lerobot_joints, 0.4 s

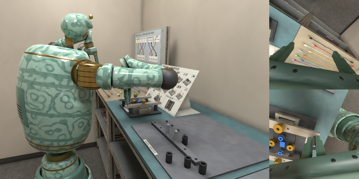R joints 96 39 -79 133 -130 122 132, 361 -130 98, 0 0 -100, -99 -17 0, 11. L joints 155 70 -107 128 158 -123 101, 378 299 273, 21 0 -98, -1 100 0, 110. Torso joints 252. Base. Camera -214 -864 388, 63 74 -24, 76 -65 0
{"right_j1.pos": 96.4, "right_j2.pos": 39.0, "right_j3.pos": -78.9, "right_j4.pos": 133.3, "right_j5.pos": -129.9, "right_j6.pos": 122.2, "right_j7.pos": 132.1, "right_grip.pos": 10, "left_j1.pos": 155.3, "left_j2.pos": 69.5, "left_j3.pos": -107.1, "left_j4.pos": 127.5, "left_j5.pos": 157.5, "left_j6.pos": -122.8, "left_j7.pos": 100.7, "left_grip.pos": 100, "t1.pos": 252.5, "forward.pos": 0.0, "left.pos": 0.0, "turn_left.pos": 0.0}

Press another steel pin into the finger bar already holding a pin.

{"right_j1.pos": 95.3, "right_j2.pos": 39.3, "right_j3.pos": -79.7, "right_j4.pos": 133.3, "right_j5.pos": -131.0, "right_j6.pos": 121.4, "right_j7.pos": 132.3, "right_grip.pos": 0, "left_j1.pos": 155.3, "left_j2.pos": 69.5, "left_j3.pos": -107.1, "left_j4.pos": 127.5, "left_j5.pos": 157.5, "left_j6.pos": -122.7, "left_j7.pos": 100.7, "left_grip.pos": 100, "t1.pos": 252.5, "forward.pos": 0.0, "left.pos": 0.1, "turn_left.pos": 0.0}
